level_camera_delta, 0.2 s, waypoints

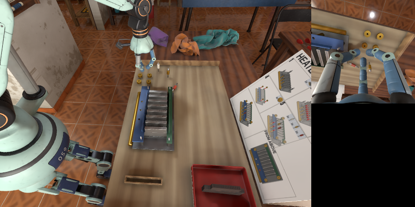R -69 439 582, -1 100 -1, 37 1 93, 17, tips 0 -17 146, 14 9 146, -14 9 147. Base. Camera 566, -3 77 64, 100 3 0

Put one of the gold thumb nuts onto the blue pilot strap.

R475521547501465500501t500500500i500500500m500500500 B500500500
